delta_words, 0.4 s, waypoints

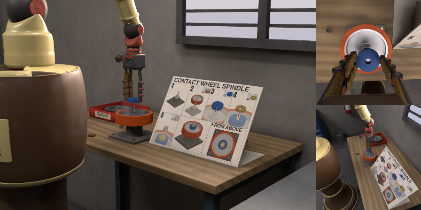R -99 332 1749, 0 100 -1, 73 -1 -68, 54. Base. Camera 512, 0 21 98, 100 0 0

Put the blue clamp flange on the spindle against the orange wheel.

R left 1 down 14 away 7 tipaway 1 close 10 B500500500
